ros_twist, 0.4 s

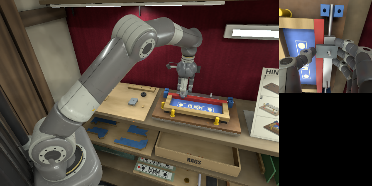R 706 95 84, 0 1 -100, 78 62 0, 54, tips 0 -36 176, 30 30 177, 0 41 178, -30 31 177. Camera 116 -448 582, 42 73 -54, 85 -52 -5

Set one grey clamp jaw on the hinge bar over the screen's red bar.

twist: {linear: {x: 0.000, y: 0.000, z: 0.000}, angular: {x: 0.00, y: 0.00, z: 0.00}}
gripper: {position: 0.056}
thumb: {thumb_x: 0.000, thumb_y: -0.024, thumb_z: 0.004}
index: {index_x: 0.000, index_y: 0.006, index_z: 0.000}
middle: {middle_x: 0.000, middle_y: 0.035, middle_z: 0.005}
ring: {ring_x: 0.000, ring_y: 0.004, ring_z: 0.000}
